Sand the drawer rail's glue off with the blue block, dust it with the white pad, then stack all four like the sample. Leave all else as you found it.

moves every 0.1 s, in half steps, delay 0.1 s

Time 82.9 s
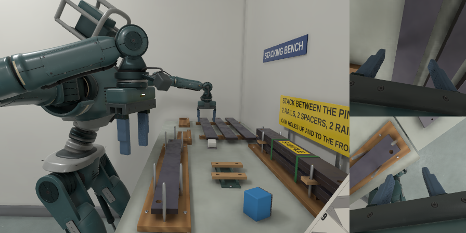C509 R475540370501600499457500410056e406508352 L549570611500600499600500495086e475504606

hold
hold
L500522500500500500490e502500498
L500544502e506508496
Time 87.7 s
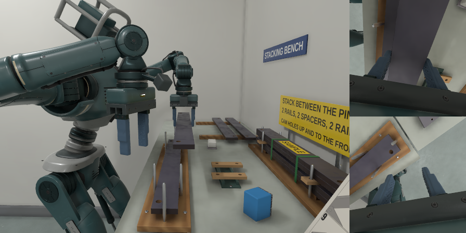C509 R475540370500600499457500410056e406508352 L505551482500600501600500496062e501480555

L466498396
L466496398
L468498402
L476508424498500498500e486504425
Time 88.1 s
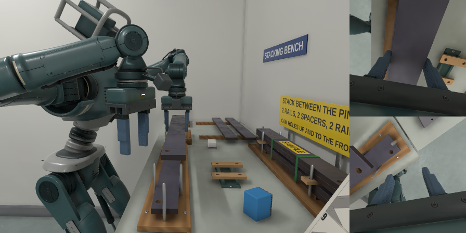C509 R475540370500600499457500410056e406508352 L498551460500600501600500495062e502481533

L484516447e490506449
L492512475e496506474
Le499504492
hold
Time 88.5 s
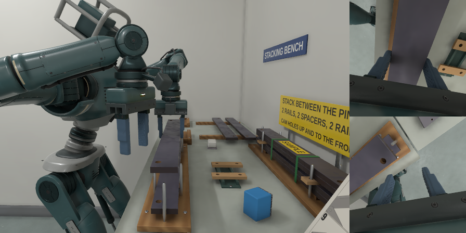C509 R475540370500600499457500410056e406508352 L493554448501600500600499495062e500482521

hold
hold
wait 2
L502498502
hold
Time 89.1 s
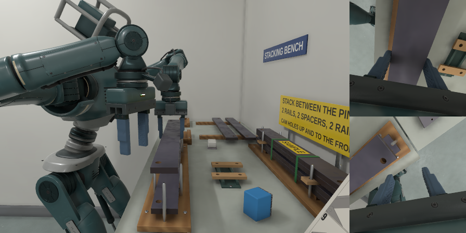C509 R475540370500600499457500410056e406508352 L494554448501600500600499495062e500482521

hold
hold
L498510500
L498522502500500502500
L498528502
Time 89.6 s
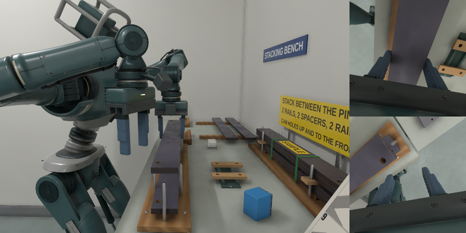C509 R475540370500600499457500410056e406508352 L494555448501600500600499495062e500483521

L500526500
L498532500
L498542500
L500554500
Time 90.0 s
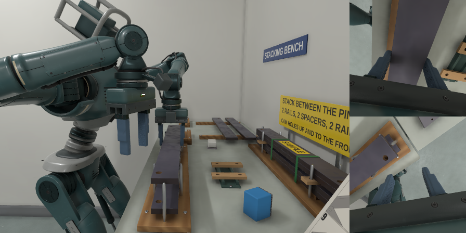C509 R475540370500600499457500410056e406508352 L494561448500600500600500495062e501486520

L500558500
L500546500
L500528500
L500512500
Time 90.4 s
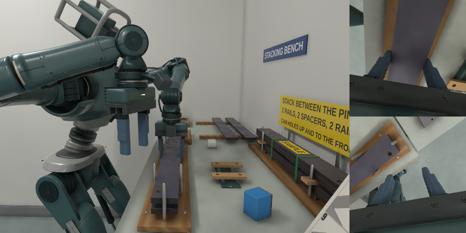C509 R475540370500600499457500410056e406508352 L494573448500600500600500495062e502492518

hold
L500500500500502500500
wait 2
L500502500500502500511
hold
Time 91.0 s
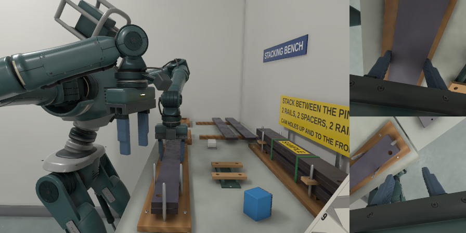C509 R475540370500600499457500410056e406508352 L494575448500600500600500495062e502493518

L498500500500500500500
hold
R502500504 L500496502500500500513
R520500523500496500500 L502472504
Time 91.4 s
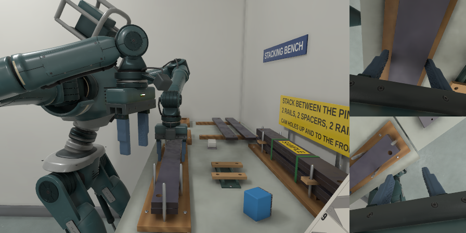C509 R475540370500600499457500410056e406508352 L493575448500600500600500495073e502493518

R540502545500494500500 L501446510e495462516
R557506568500490500500 L503432538500496500500
R566510579500488500500 L505434570500492500500
R573516587500488500500 L507446594500488500500
